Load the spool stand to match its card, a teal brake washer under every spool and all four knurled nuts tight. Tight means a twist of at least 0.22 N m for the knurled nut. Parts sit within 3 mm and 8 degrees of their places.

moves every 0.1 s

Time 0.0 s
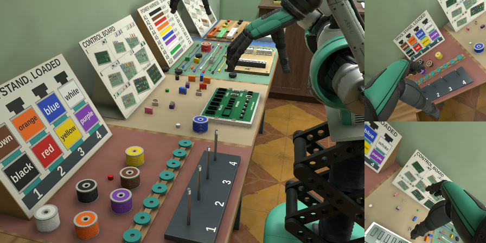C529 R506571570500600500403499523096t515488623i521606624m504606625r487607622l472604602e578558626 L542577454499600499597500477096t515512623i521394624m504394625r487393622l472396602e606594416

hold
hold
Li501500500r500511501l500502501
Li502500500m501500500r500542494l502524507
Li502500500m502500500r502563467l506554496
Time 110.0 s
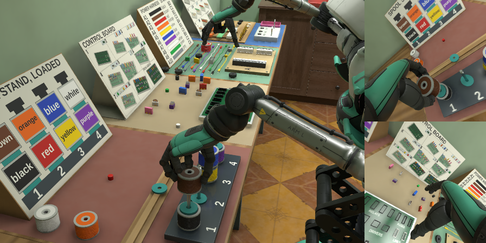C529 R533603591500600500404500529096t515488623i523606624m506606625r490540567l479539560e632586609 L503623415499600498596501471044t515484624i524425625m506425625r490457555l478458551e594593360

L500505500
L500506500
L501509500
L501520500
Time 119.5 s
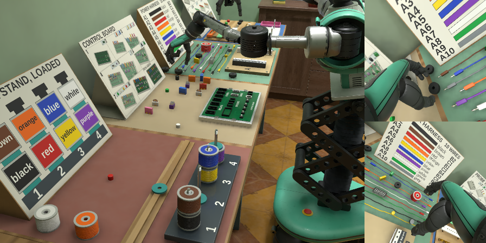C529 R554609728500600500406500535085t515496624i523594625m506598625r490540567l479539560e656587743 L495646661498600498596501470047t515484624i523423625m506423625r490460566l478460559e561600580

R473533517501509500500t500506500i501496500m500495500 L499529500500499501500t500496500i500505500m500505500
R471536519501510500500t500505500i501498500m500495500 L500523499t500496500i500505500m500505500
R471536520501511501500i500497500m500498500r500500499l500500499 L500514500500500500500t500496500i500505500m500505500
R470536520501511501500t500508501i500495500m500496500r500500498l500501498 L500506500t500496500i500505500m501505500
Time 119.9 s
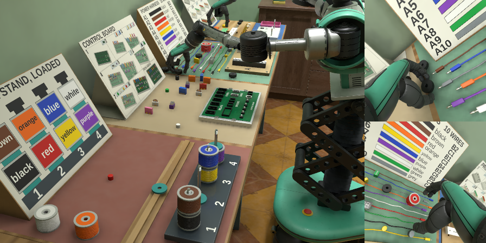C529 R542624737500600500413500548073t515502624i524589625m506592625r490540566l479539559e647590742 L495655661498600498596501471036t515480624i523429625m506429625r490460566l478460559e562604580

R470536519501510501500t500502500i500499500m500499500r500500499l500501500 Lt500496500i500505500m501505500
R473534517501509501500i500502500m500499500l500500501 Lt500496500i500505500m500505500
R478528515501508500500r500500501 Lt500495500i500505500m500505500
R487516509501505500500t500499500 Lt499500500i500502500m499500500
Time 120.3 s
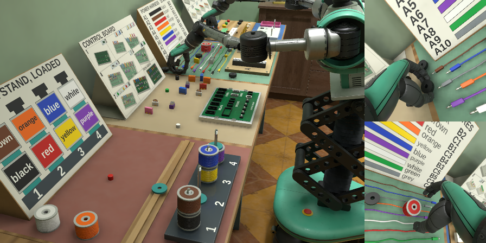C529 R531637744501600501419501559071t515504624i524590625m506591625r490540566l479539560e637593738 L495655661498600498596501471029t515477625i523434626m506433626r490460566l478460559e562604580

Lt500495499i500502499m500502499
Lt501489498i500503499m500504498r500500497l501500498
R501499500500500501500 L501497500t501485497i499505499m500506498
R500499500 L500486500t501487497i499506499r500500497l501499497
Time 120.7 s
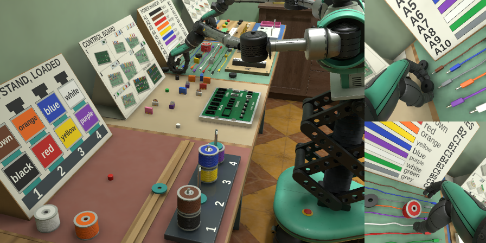C529 R530638744500600501420500559072t515504624i524590625m506591625r490540566l479539560e636594738 L495654661498600498596501471027t515476624i523433626m506433625r490460563l479460558e562604580

L500473500t501487497i499508498m500508498r500500497
L500459499r500500497l500500498e498480499
L500450499501500499500r500500497l500500498e498475501
L500445500e500475502
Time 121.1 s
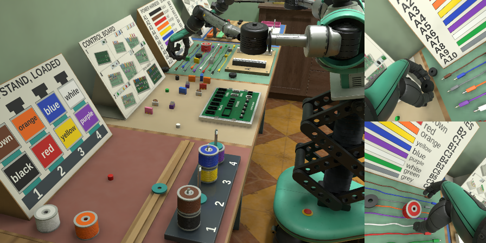C529 R530637744500600501420499559072t515504624i524590625m506591625r490540566l479539560e636594738 L495636661499600499596501471027t515476624i524434625m507434626r490460560l479460555e561597580

L500447500501500499500t501486497r500499497l500499498e501476505
L500451500
L500458500501500499500
L500476500r500499498l500499498
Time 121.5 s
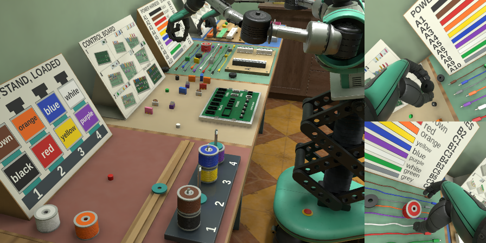C529 R530637744500600501420500559072t515504624i524590625m506591625r490540566l479539560e636594738 L495617661500600500596500471027t515476625i524434625m507434626r490459558l478459553e562588582

L500491500
hold
Lr499498499
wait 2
R501499500
hold
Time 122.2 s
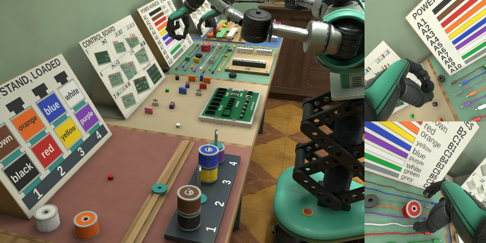C529 R531637744500600501420500559072t515504624i524590625m506591625r490540566l479539560e636594738 L495616661500600500596500471027t515476625i524434625m507434626r490457556l478458551e562587582

hold
R498510499t500502500i500497500m500497500 L501500487
R496521499t500505500i500495500m500495500 L501500472
R496528498i500495500m500495500 L501500458
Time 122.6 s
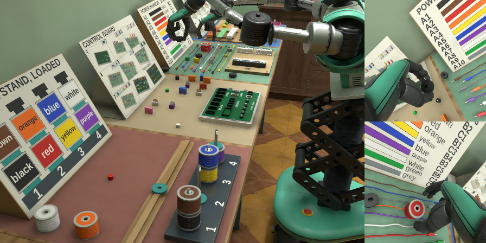C529 R529643744500600501420500559065t515507625i524586625m506587625r490540566l479539560e635595738 L495616654499600500596501471027t515476625i524434625m507434626r490457556l478458551e561588576

R498528499t500504500i500495500m500495500e499506499 L502499450500501500500e497503449
R501523500t500504500i500495500m500495500 L503499446e501502447
R501513500t500504500i500495500m500495500 L503498445e505503449
R501506500t500504500i500495500m500495500 L503499445e508504452
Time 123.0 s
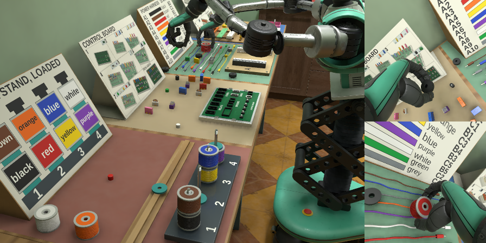C529 R529652744500600501420500559054t515511625i524580625m506581625r490540566l479539560e634598737 L496616631499600501596501471027t515476625i524434625m507434626r490457556l478458551e561589554

Rt500504500i500495500m500495500 L503500445
Rt500504500i500495500m500495500 L502500444
Rt500504500i500495500m500495500 L502499444
Rt500504500i500501500m500495500 L503499445
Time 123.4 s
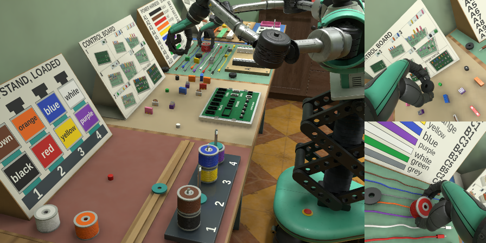C529 R529652744500600501420500559046t515514625i524576625m506576626r490540566l479539560e635598737 L497616607499600501596501471027t515476625i524434625m507434626r490457556l478458551e567592534

Rt499500500i500499500m500499500 L503499446
Rt500505499i500497499m500498499r500500499l500500499 L502500451e520500469
R500498500t500511498i499494499m500496498r500500497l501500497 L502499459e518498475
R500486500t501514498i499494499m500494498 L501499476
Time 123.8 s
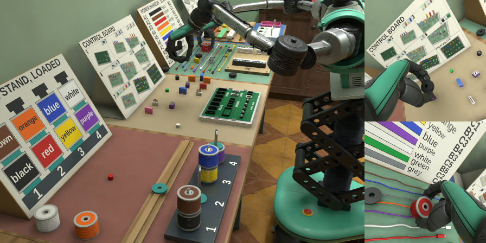C529 R529652744500600501420500559044t515516624i524575625m506575625r490540564l479539558e635598737 L498616588500600500596500471027t515476625i524434625m507434626r490457556l478458551e575593520

R500473497r500500497l501501497
R501466485500498501500t501513498i500493499m500493498r500500497l501500497
R503466471500497500500r500500497l500500498 L501500500
R504473457500496500500i499493499r500500497l500500498
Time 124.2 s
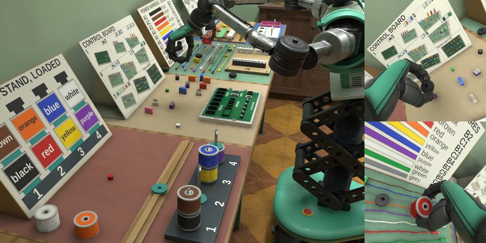C529 R530638735499600501418499557044t515516624i524575625m506575625r490540561l479539555e635594738 L498616588500600500596500470027t515476625i524434625m507434626r490457556l478458551e576593519

R504482448500496500500
R504487445500496500500m500493499r500501497l500501498
R505487445500495499500
R505487445500495499500e486491492
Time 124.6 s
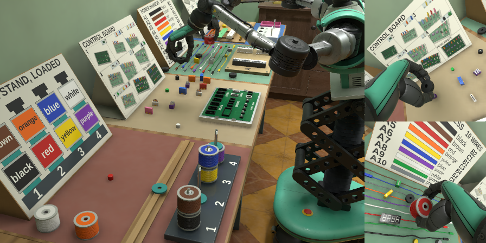C529 R532632712499600501414499551044t515516624i524575625m506575625r490541558l479541553e632592736 L498617587500600500596500471027t515476625i524434625m507434626r490457556l478458551e576593519

R505487446500496500500r500501499l500501498e484490490
R505487445500496500500
R505487445499496500500 Lt502486497
R505488445499496499500r499501499
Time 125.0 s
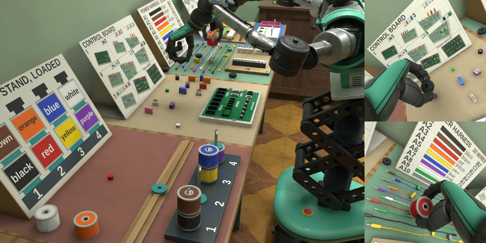C529 R534627688499600501411499546044t515516624i524575625m506575625r490542557l478541551e624588731 L498617587500600500596500471027t516476625i524434625m507434626r490457556l478458551e576593519

R504487446500496499500
R504486446500495500500 L500499500
R505487446500495500500
R505487446500496500500
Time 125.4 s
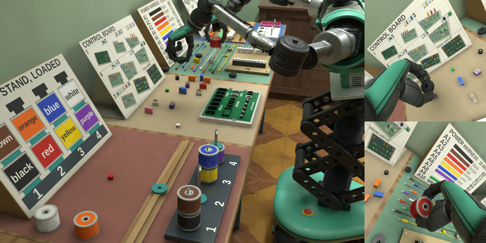C529 R536622665499600501409499540044t515516624i524575625m506574625r490542556l478541551e614585722 L498616587500600500596500471027t516476625i524434625m507434626r490457556l478458551e576593519

R505487445500496500500
R505487445499496500500
R505487445499496500500
R505487446500496500500
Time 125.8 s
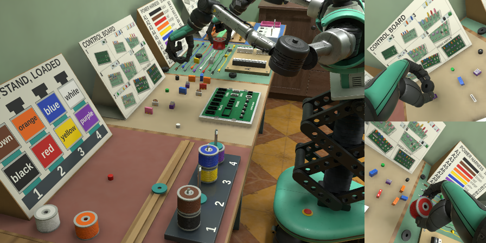C529 R537617641499600501406499535044t515516624i524575625m506574625r490542556l478541551e604581708 L498616587500600500596500471027t516476625i524434625m507434626r490457556l478458551e576593519

R505487447500495500500
R505488451500496500500
R504490459500497500500
R503494476
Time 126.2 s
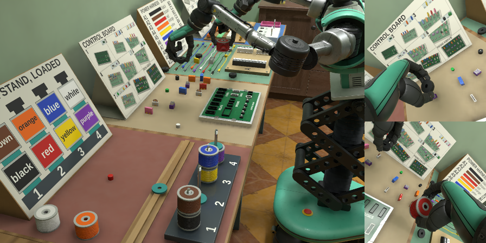C529 R539613622500600502405499530044t515516624i524575625m506574625r490542556l478541551e598577693 L498616587500600500596500471027t516476625i524434625m507434626r490457556l478458551e576593519

hold
R500499500
R500499501
hold
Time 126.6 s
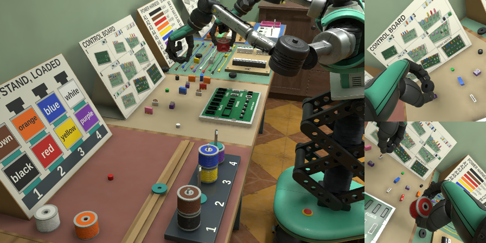C529 R539612621499600501405499530044t515516624i524575625m506574625r490542556l478541551e598577691 L498616588500600500596500471027t516476625i524434625m507434626r490457556l478458551e576593519

B500502500
B499506500
B498510500
B498514500
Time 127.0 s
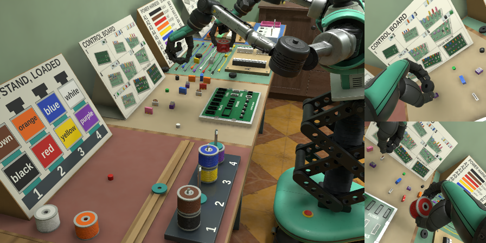C529 R539612618499600501405499530044t515516624i524575625m506574625r490542556l478541551e597577689 L497616585500600500596500471027t516476625i524434625m507434626r490457556l478458551e576593517

B498519500
B497523499
B496527499
B495531500
